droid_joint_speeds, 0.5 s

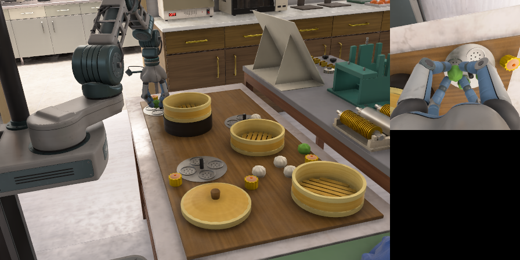R joints -39 -25 45 89 0 46 28, 384 502 774, 0 0 -100, 81 59 0, 32, tips 0 -25 157, 25 0 157, 0 26 157, -26 0 157. Torso joints 538. Base. Camera 215 -960 1306, 20 89 -42, 97 -24 -5

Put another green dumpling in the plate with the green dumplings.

[-0.01, 0.01, 0.12, -0.02, 0.00, -0.10, 0.00, 0.89, 0.000, 0.000, 0.000, 0.000, 0.000, 0.000, 0.000, 0.000, 0.000, 0.000, 0.000, 0.000, 0.000, 0.000, 0.000, 0.000]
